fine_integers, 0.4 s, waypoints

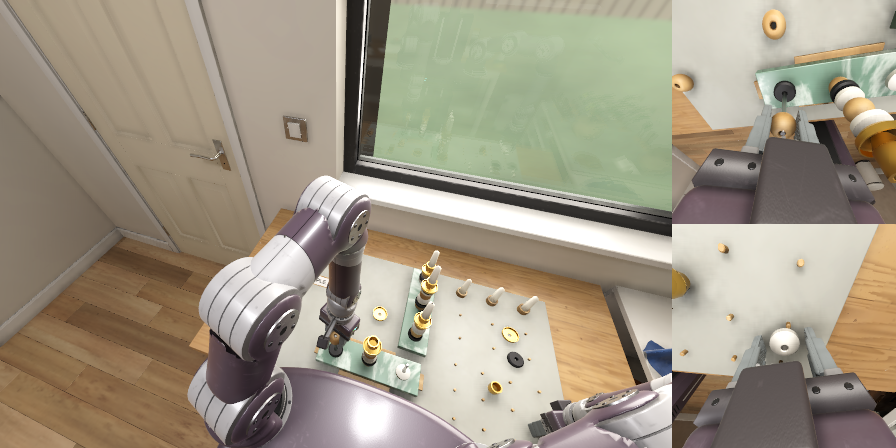R 270 -460 27, 0 0 -100, 34 -94 0, 57. L 286 112 127, -12 4 -99, -33 -94 0, 35. Base. Camera 16 22 900, 64 22 -74, 32 -95 0
26962,-46017,2706,-30923,-5354,6,5680,28552,11206,12681,-30743,5260,1902,3457,0,0,0

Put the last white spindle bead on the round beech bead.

26956,-45990,2749,-30898,-5404,51,2863,28660,11289,8368,-29977,5123,5060,2999,98,-29,5
